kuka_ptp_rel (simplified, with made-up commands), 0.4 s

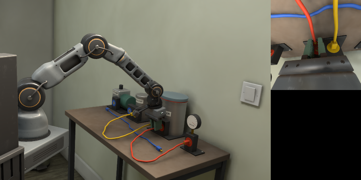R joints 47 45 85 4 40 -18, 447 -409 57, 16 -10 -98, 54 84 0, 15. Torso joints 546. Base. Camera -789 -758 530, 91 35 -23, 37 -93 8

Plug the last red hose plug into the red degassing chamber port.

PTP_REL {A1 -0.26, A2 2.32, A3 -3.83, A4 0.41, A5 0.43, A6 0.04}
GRIP(0.2)
SET_base({forward -0.3, left 0.0, turn_left -0.05})
